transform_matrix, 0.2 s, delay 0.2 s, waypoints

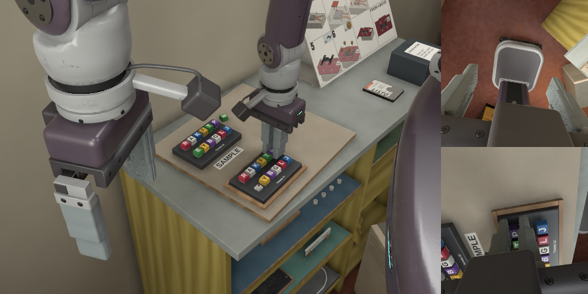R 335 -364 42, 0 0 -100, -92 38 0, 14. L 402 88 329, 0 0 -100, 0 -100 0, 94. Camera 203 377 686, 24 -72 -65, -96 -30 -2
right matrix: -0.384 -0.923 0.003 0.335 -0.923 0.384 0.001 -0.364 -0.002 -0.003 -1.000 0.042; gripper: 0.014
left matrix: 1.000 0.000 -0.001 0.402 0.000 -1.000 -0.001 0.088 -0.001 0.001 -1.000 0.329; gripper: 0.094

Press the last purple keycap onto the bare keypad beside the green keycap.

right matrix: -0.382 -0.924 -0.007 0.335 -0.924 0.382 0.006 -0.364 -0.003 0.008 -1.000 0.040; gripper: 0.020
left matrix: 1.000 0.006 -0.003 0.405 0.006 -1.000 0.001 0.085 -0.003 -0.001 -1.000 0.329
